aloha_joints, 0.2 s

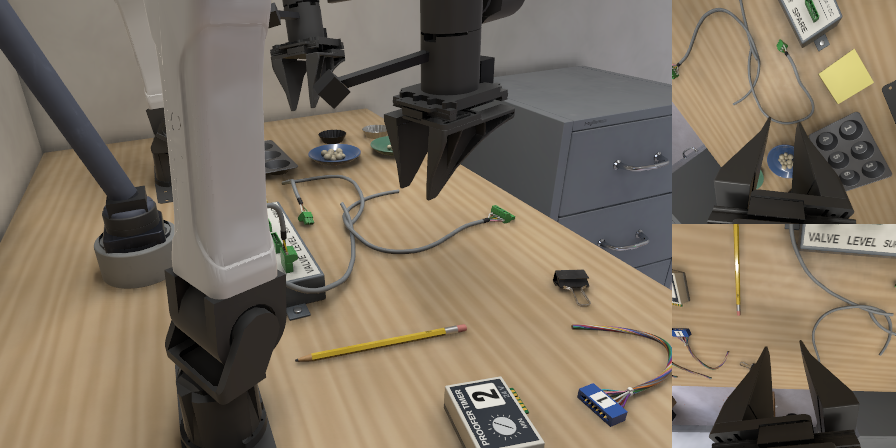R joints 26 6 96 75 90 10, 298 -177 890, 5 2 -100, -27 96 0, 38. L joints 18 -7 108 74 75 66, 265 145 910, 1 -27 -96, -73 65 -19, 32. Camera 59 -631 1103, 27 85 -45, 94 -33 -5
[0.323, -0.121, 1.885, 1.283, 1.315, 1.159, 0.42, 0.452, 0.100, 1.676, 1.316, 1.578, 0.183, 0.51]

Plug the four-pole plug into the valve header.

[0.323, -0.121, 1.885, 1.283, 1.315, 1.159, 0.42, 0.448, 0.096, 1.666, 1.312, 1.596, 0.171, 0.51]
